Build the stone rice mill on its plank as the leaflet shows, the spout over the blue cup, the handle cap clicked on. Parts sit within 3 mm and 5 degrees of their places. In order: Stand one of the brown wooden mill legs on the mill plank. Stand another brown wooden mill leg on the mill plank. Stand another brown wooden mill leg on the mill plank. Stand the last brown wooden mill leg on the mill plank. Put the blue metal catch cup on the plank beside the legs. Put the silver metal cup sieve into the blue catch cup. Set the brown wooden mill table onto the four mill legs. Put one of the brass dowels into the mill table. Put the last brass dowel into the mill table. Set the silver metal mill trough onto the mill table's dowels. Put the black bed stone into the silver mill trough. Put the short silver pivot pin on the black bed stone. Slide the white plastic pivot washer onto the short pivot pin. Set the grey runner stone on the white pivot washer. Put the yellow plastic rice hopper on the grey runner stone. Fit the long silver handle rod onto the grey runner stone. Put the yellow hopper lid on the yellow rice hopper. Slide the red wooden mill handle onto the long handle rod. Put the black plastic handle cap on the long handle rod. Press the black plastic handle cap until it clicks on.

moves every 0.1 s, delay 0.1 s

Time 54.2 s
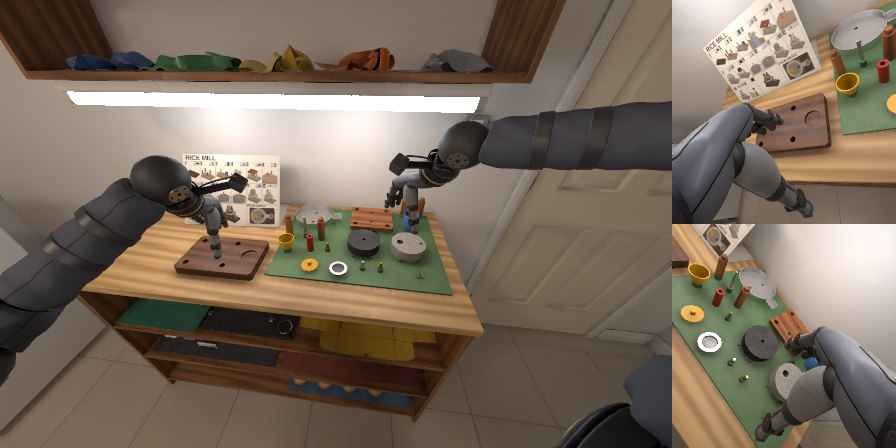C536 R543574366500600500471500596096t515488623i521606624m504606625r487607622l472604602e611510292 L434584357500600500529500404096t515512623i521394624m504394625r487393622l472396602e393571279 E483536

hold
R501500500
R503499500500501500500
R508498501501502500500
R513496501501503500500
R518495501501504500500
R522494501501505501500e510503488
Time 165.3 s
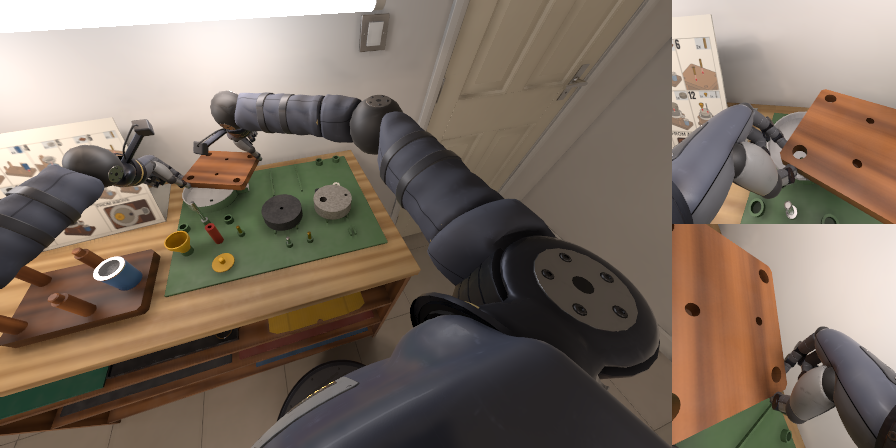C552 R437600398528593524435500576014t513526623i515565624m506545563r490543556l478541551e516549345 L395600369537587533567500425011t513471623i515434624m506455563r490457556l478458551e386563253 E466552

R462481464500507501500 L469482485501510499500
R468484468499506501500 L476484488501508499500
R474487474500505501500 L484488492501506499500
R480490481500503501500 L492491496501505499500
R487493487 L500495500
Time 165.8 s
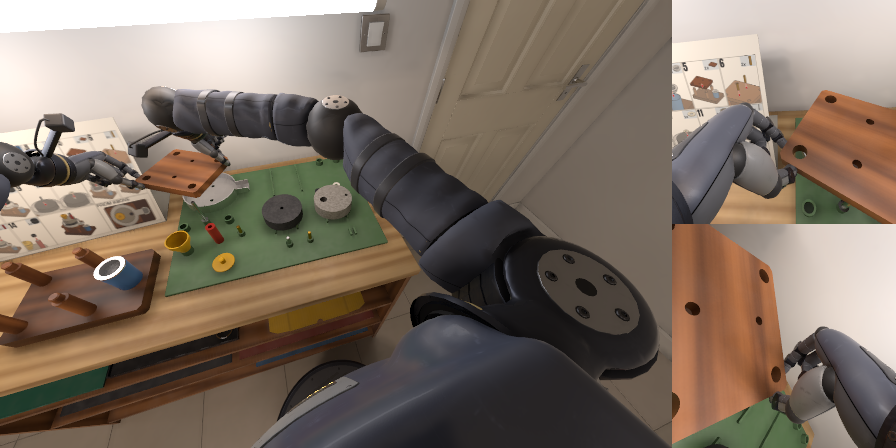C552 R423593384531593521445500584014t514526623i515565624m506545562r490543556l478541551e501547337 L377593361541586529557500418011t513471623i515434624m506455563r490457556l478458551e382561248 E466552

hold
hold
Lt511481494i503521493
hold
B500500507
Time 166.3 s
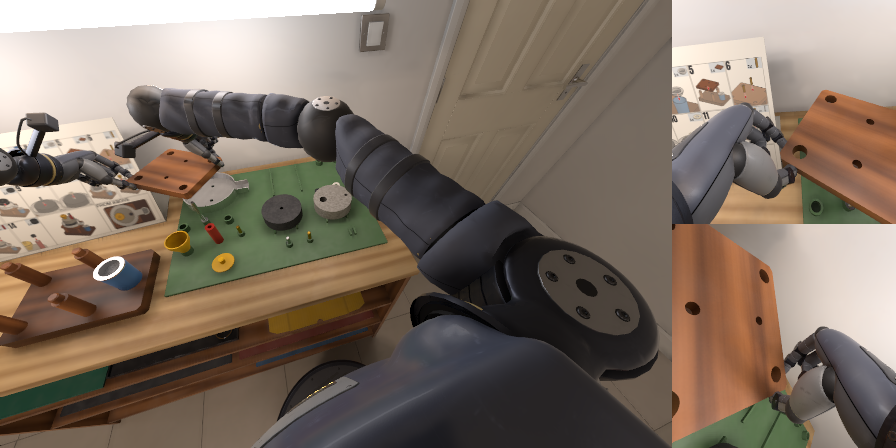C552 R422592383531593520446500584014t514526623i515565624m506545562r490543556l478541551e500546336 L376592361542586528556500417011t513471623i515434624m506455563r490457556l478458551e382561247 E466552

L509498503 B500500521
R492498493 L508498502 B500500537
L506498501 B500500551
R490497491t511520494i503483495 L505498500 B500500562
B500500569
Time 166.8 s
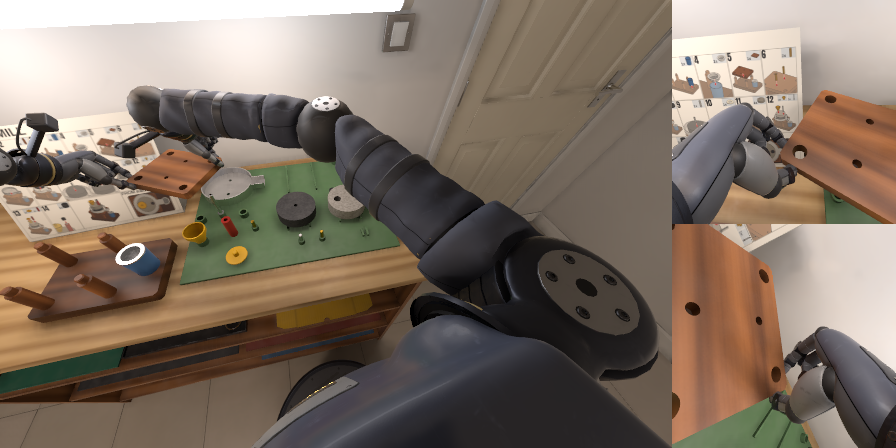C552 R422592383531593520446500584014t514526623i515565624m506545562r490543556l478541551e500547336 L375592360542586528556500417011t513471623i515434624m506455563r490457556l478458551e382561247 E466552

Lt512481494 B500500572
R494497494 B500500572
B500500570
B500500564
B500500554
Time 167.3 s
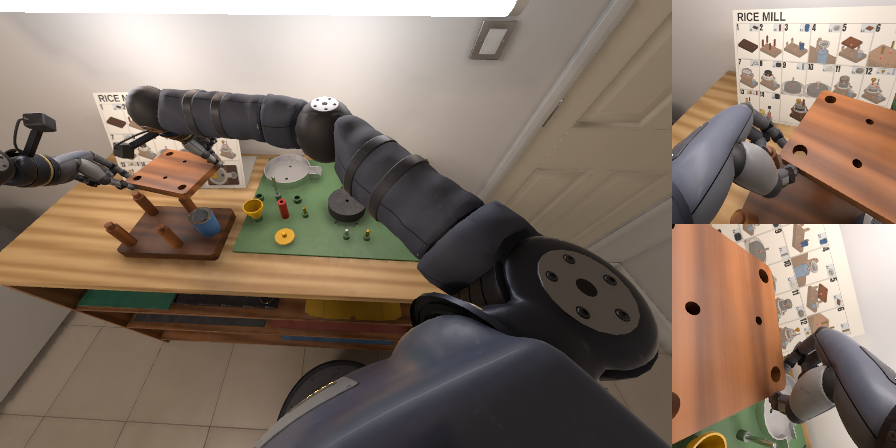C552 R422592383531593520446500584014t514526623i515564624m506545562r490543556l478541551e500547336 L375592360542586528556500417011t513471623i515434624m506455563r490457556l478458551e382561247 E466552

R495497494 B500500541
R496497495 L512498505 B500500527
R497497496 B500500512
R497497497 L513498507
hold
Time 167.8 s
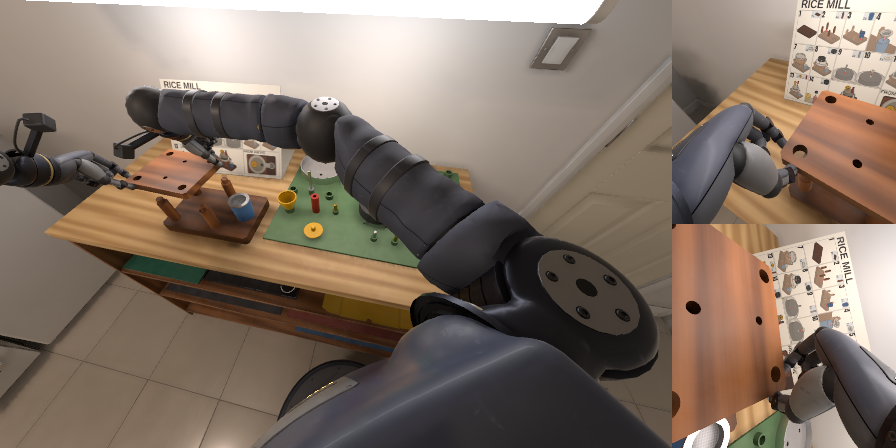C552 R422592383531593520446500584014t514526623i515564625m506545562r490543556l478541551e500547337 L376592360542586528556500417011t514471623i515434624m506455563r490457556l478458551e382561248 E466552

hold
hold
hold
R495503493 L510505503
R496510494 L512511504
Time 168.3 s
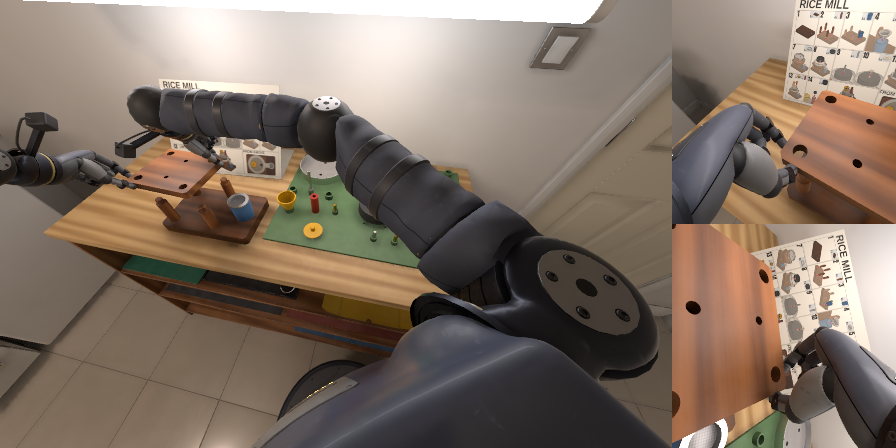C552 R422593383531593520446500584014t514526623i515564625m506545562r490543556l478541551e500547337 L376593361542586528556500417011t514471623i515434624m506455563r490457556l478458551e382562248 E466552

R496516495 L512516504
R495517494 L511518504
R494515493500500501500 L510517503t512481494
R494510494 L509512503
R494504494t511521493 L509506504
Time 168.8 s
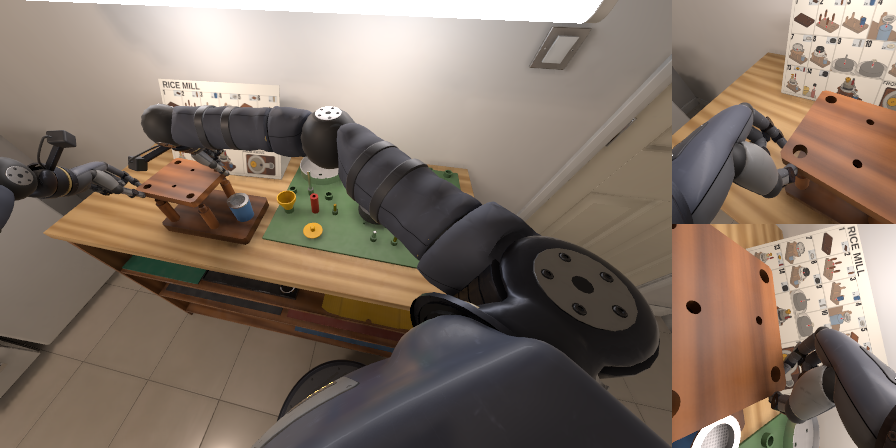C552 R423601383531593520447500585014t514526623i515564625m506545562r490543556l478541551e501552337 L377601360542586528556500417011t514470623i515434624m506455563r490457556l478458551e383566247 E466552

hold
L510498504
L510498504500502499500
hold
hold
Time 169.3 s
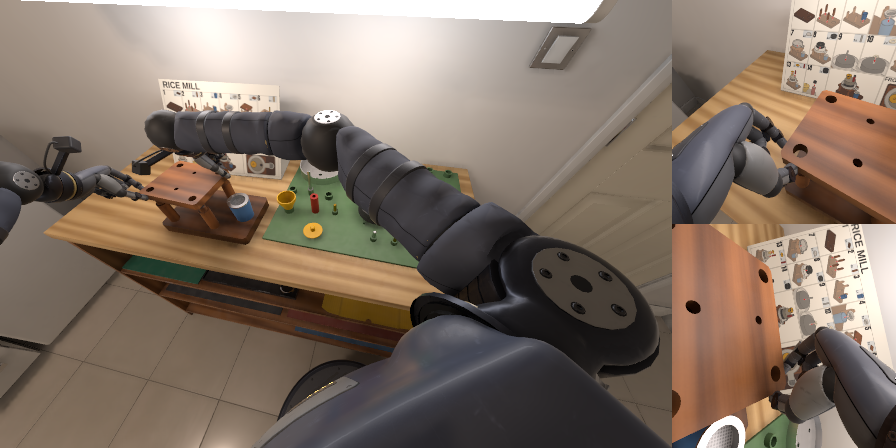C552 R423602383531593520447500585013t515526623i515564625m506545562r490543556l478541551e501552337 L376602360542587527555500417010t514470623i515434624m506455563r490457556l478458551e383566247 E466552

hold
R493498494500499501500 L510499503501500499500
R493498495500498501500 L511499503
R493498495501497501500 L511500503502500499500
R493498495 L511500503502499499500
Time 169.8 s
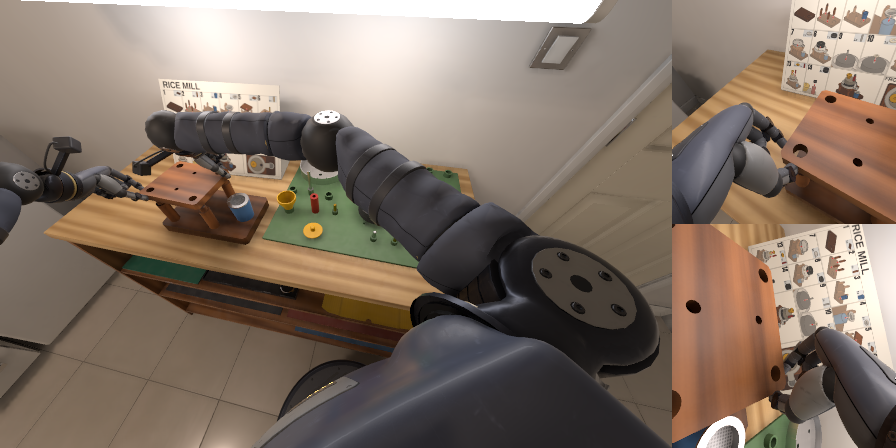C552 R423602383531593521445499584013t515526623i515564625m506545562r490543556l478541551e501552337 L377602360542586529556500417010t514470623i515434624m506455563r490457556l478458551e383567247 E466552

R493499495501498502500 L511501502502499499500
R493499495501497502500 L511501502
L511501503502500500500
R493498495501498501500 L511500503502499500500
R493499495501497501500 L511500502
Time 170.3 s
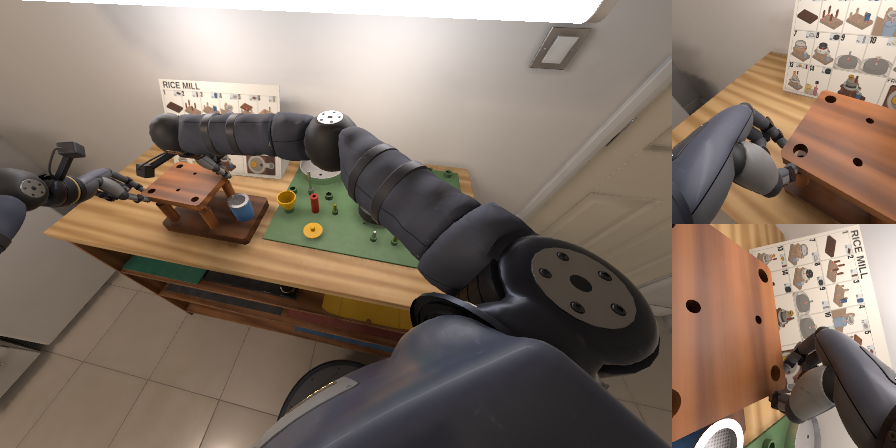C552 R423603384530592524444497583013t515527623i515564625m506545562r490543556l478541551e502552338 L377604360540586532559503419010t514470623i515434624m506455563r490457556l478458551e382568244 E466552

R493499494 L511500502501499499500
R493499494 L511501503502499499500
R493499495501497502500 L511500503
R493499495 L511501503502500499500
R494501494 L511503504
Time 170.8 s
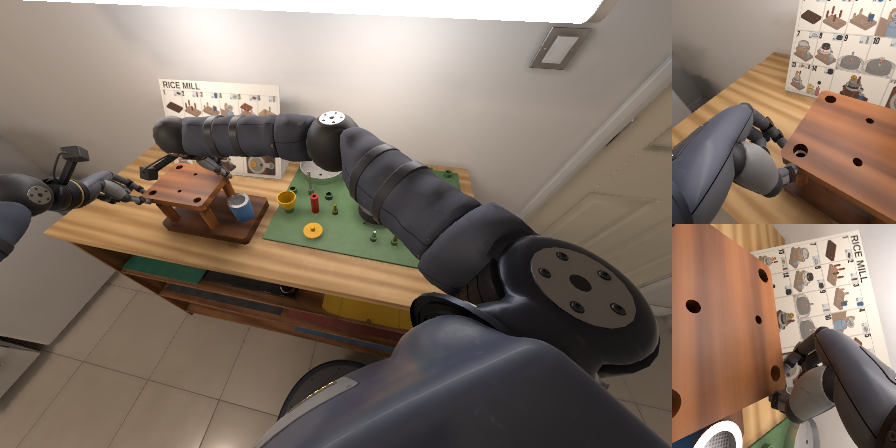C552 R423604385529592526441496581013t515527623i515564625m506545562r490543556l478541551e503553339 L378605359539585534561504421010t515470623i515434624m506455563r490457556l478458551e381569243 E466552

R494503493 L510504504
R493503493 L510504504
R493503494 L510504504
R493503494 L510505504
R493503493 L510505504
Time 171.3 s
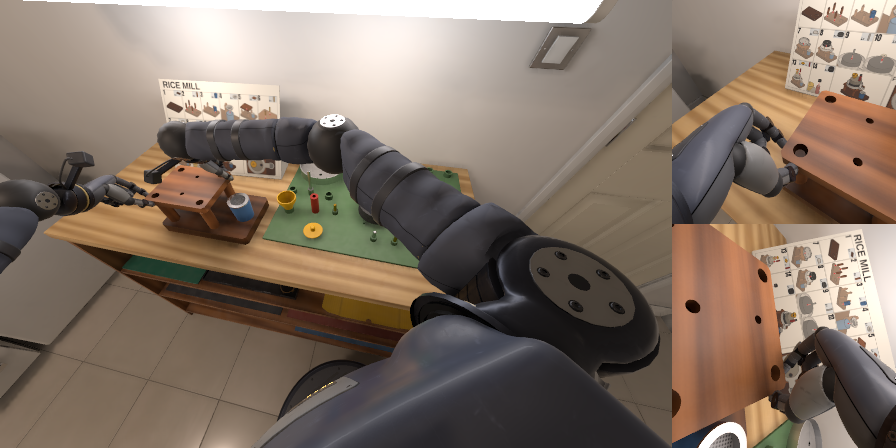C552 R423607385529592526441496581013t515527623i515564625m506545562r490543556l478541551e503555338 L378608359539585534561504421010t515470623i515434624m506455563r490457556l478458551e381570242 E466552

R493503493 L510504505
R493503493 L510503505
R493502494 L510503504
R493501494
L510502504500501499500
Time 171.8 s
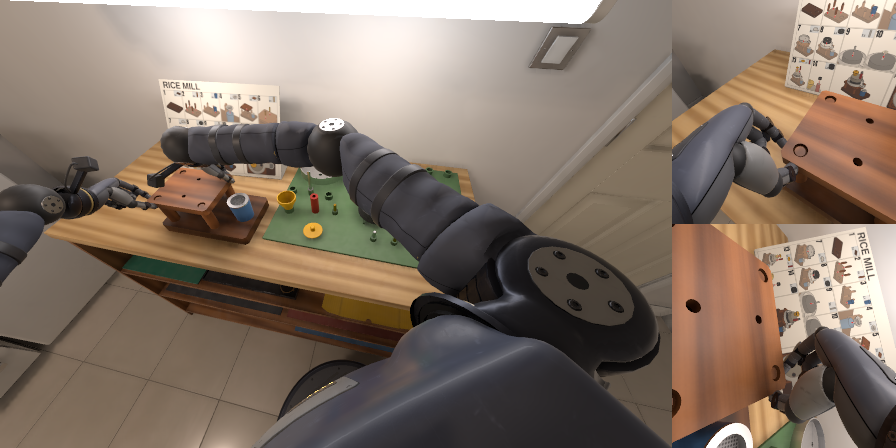C552 R423609385529592526441495581013t515527623i515564624m506545562r490543556l478541551e503556339 L378609359539585535561504421010t515469623i515434624m506455563r490457556l478458551e381571243 E466552

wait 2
Rt506510498i501492498 Lt506491498i501511498
Rt500499500i500499500 Lt500501500i500501500
Rt500499500i500501500 Lt500502500i500499500
Rt501498500i500502500 Lt501503500i500498500
R496500496t503498500i500502500 Lt502503500i500499499
Rt504494500i501507500m500499503r500499502l500499501 Lt503510501i501495500m500501503r500501502l500501501
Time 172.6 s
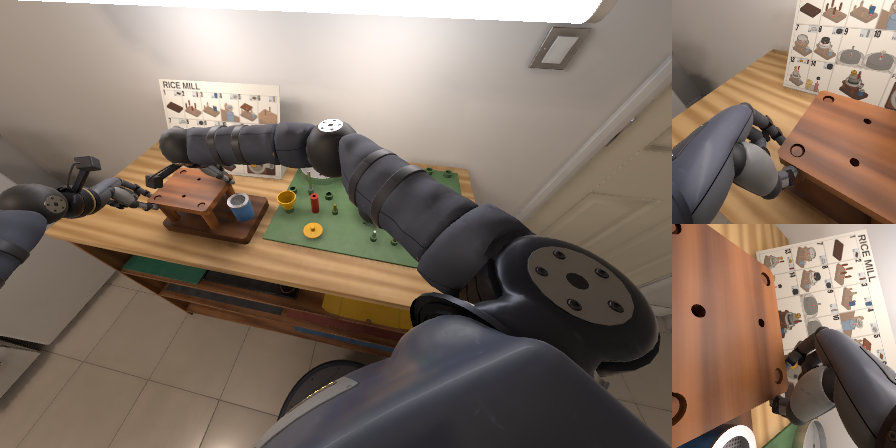C552 R422609384528592526441495580021t512521624i514570625m506545562r490543556l478541551e502556338 L379609360540585535561504421017t512474623i514427625m506455563r490457556l478458551e382571243 E466552

Rt505488501i501514500m500499506r500498506l501498505 L505501502t504517501i501488500m500501506r500503503l501503503
Rt504488500i501514499m500500506r500498506l500499504 Lt504517501i502487501m500500507r500502506l501502505
Rt502491500i501510499m500500506r500498504l500499503 Lt502512500i501489500m500500506r500501504
Rt500499500i500501500m500500506r500500504l501499504 Lt499502500i500499500m500500505l500500502
R500495500t499502501l501499504 L500494500t499497500i500504500m500500504r500500502l500500502
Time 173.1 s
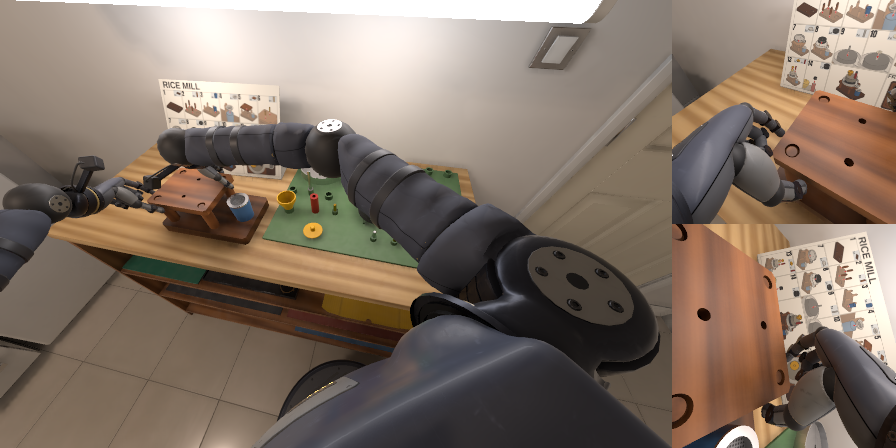C552 R421609383528592526440495580041t516508624i516585625m506543571r490540563l478539556e502556338 L380610360540585534560504420043t516493624i515412625m506456572r490460561l479461556e382571244 E466552

R500488500i500497501r500501503 L499482499i500505500e497490500
R501487500t499502500i500498500m500500501r500500502 L491475495r500500502e494485496
R501492499l500500501 L478477487r500500502l500500502
L473484484r500500502
L475490486r500500502
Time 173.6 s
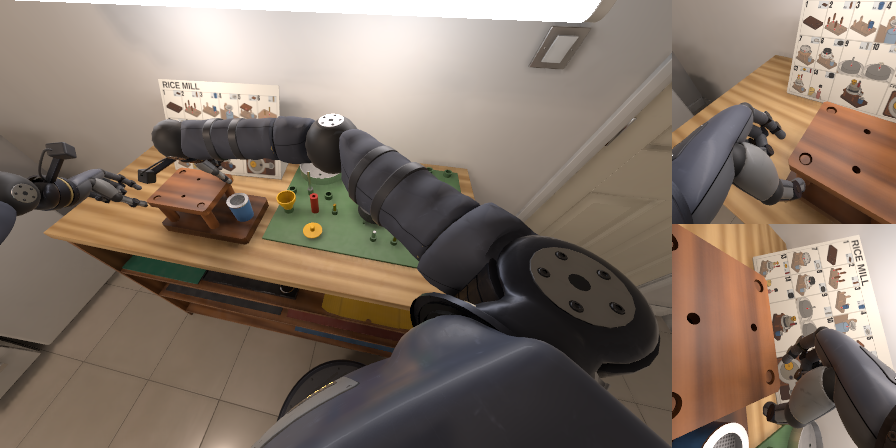C552 R421604383528592526440495580036t515511624i515582625m506543574r490540566l478539559e502554338 L372600356540585534560504420037t515489624i515417625m506456574r490460565l478461559e379566240 E466552

L485495492l501500501
L494497496r500500501
L500499499
hold
R500500500
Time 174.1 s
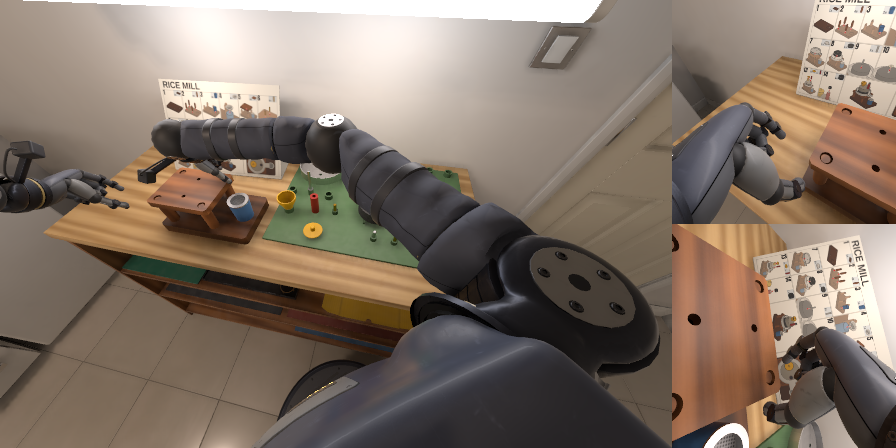C552 R421605383528592526440495580036t515511624i515582625m506543574r490540566l478539560e502554338 L369598354540585534560504420037t515489624i515417625m506456574r490460566l479461560e378566238 E466552

Re499492500
Re497485498
Re497481498
Re496480497
Re495481496
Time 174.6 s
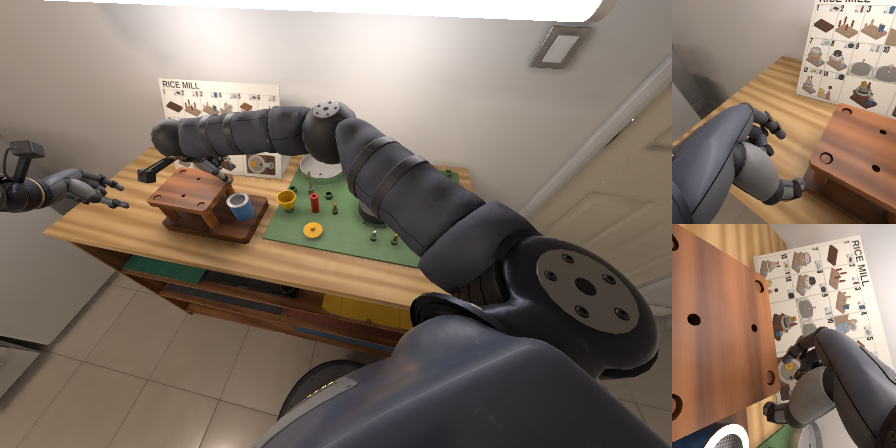C552 R421605383528592526440495580036t515511624i515582625m506543574r490540566l478539560e501547337 L369598354540585534560504420037t515489624i515417625m506456574r490460566l479461560e378566238 E466552

Re494482495
Re494482494
hold
hold
Re498497499
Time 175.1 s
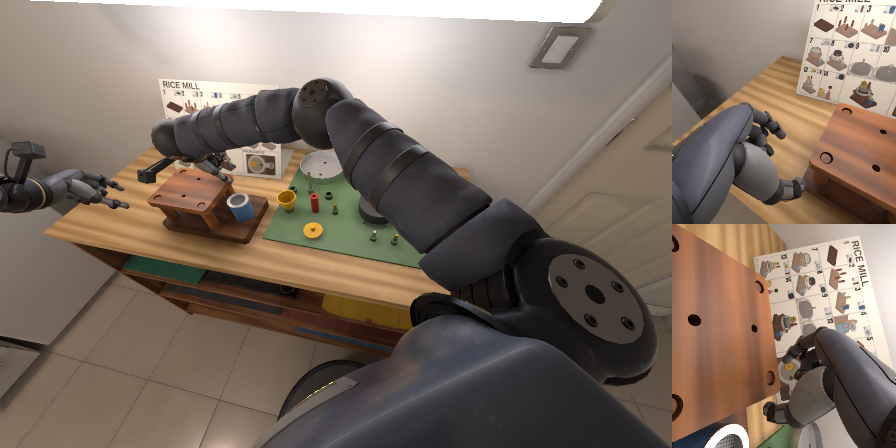C552 R421605383528592526440495580036t515511624i515582625m506543574r490540566l478539560e499540335 L369598354540585534560504420037t515489624i515417625m506456574r490460566l479461560e378566239 E466552

hold
L500500500
Rt500501500i500498500
R509498498t500510500i500490500e511500508 L500499490499499501500
R521496495499499500500t500512500i500488500e526495516 L500498477498498502500
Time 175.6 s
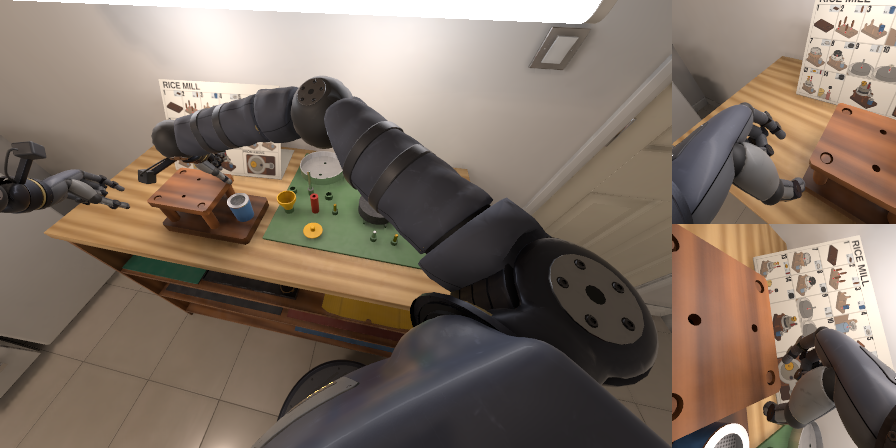C552 R422605383528592526440495580032t515514624i515579625m506543574r490540566l478539560e501539336 L369599352540585534560504420037t515489624i515417625m506456574r490460566l479461560e378566237 E466552

R534492493499498501500t500511500i500488500 L500496463497497503500
R543489490499497502500t500509500i500496500 L501495455497496504500
R548490489499497501500t500502500i500496500 L500495450496495504500
R549490489498497501500t500503500i500497500 L499495447495495504500
R549491489498497501500t500503499i500496499e553484510 L499495446495495504500
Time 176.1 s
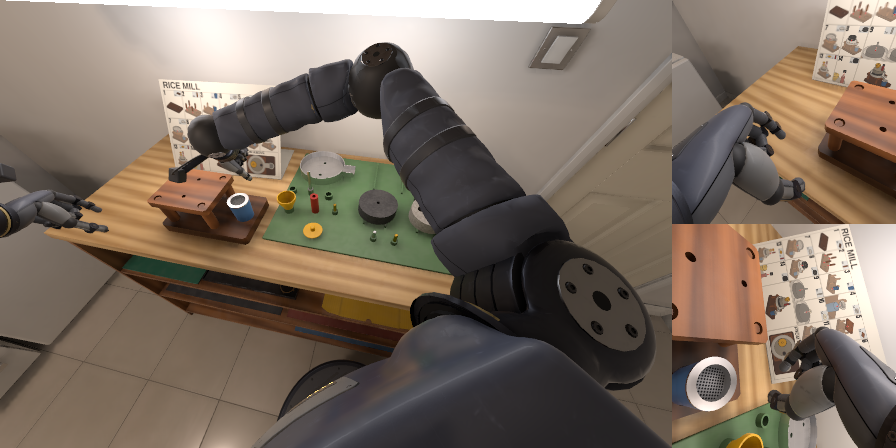C552 R444600378524593526436495577015t515526624i516567625m506543574r490540566l478539560e525531346 L368597329531590532567503425037t515489624i515417625m506456574r490460566l479461560e372563215 E466552

R550490489498497501500t499500500i499500500e553485506 L499495446495495504500
R550490488498497500500t500506499i500494499 L499495446495496504500
R550490488497497500500t501516495i502484495m500500497r500500497l501501498 L500495446494496504500
R550491489498496501500t500501500i500499500m500500501r500499500l501500500 L499495446494495504500
R550492490498496501500t500495502i499506502m500500501r500500501 L499495446494495503500
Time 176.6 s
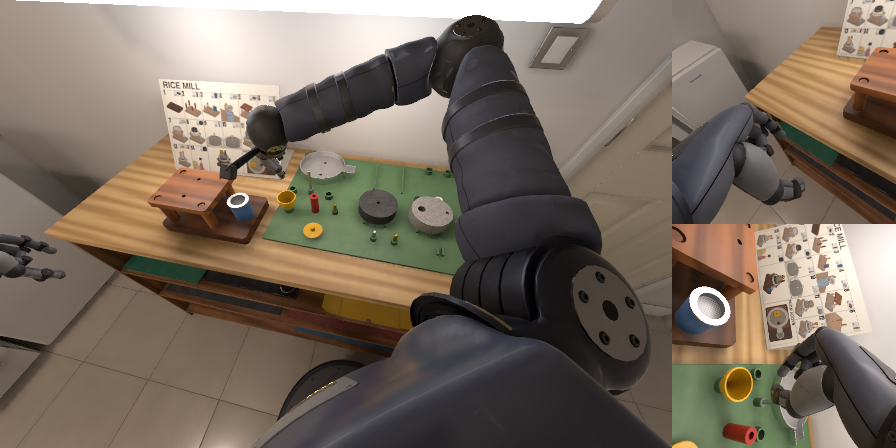C552 R470595372520595525432495573000t515537622i516556622m506543573r490540565l479539558e555526347 L367594300520594526573503432037t515489624i515417625m506456574r490460566l479461560e373558190 E466552

R548498490498497500500l500500501e553502491 L499495446495495503500
R545505490498498500500t500496501e548505489 L499495446495495503500
R533511492498498500500 L499496446494495503500
R518516496 L499496447494496503500
R507514499499499500500 L498496447494496503500
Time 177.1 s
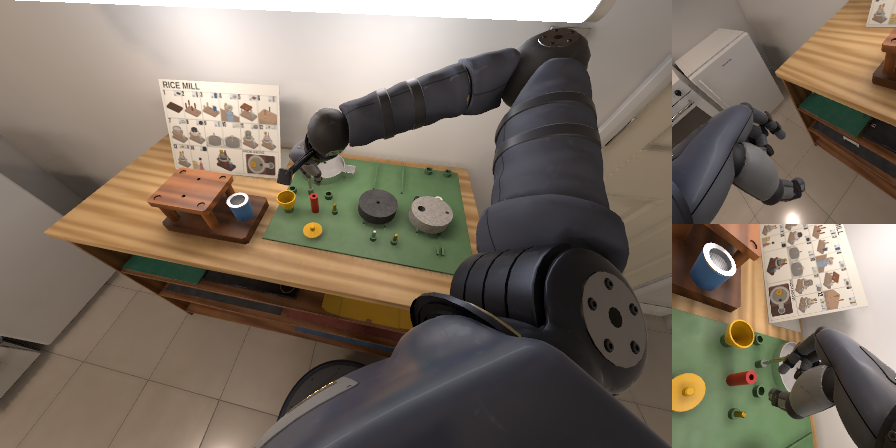C552 R490599367518596523428497570011t515528624i515565626m506544574r490540566l479539560e576530343 L366592268511598518579502439037t515489624i515417625m506456574r490460566l479461560e381551165 E466552

L497496447494495503500
L499495446494495503500e532489460
L500495446494495503500e535491462
L499495447494495503500e537490466
L498496448494495503500e540489468
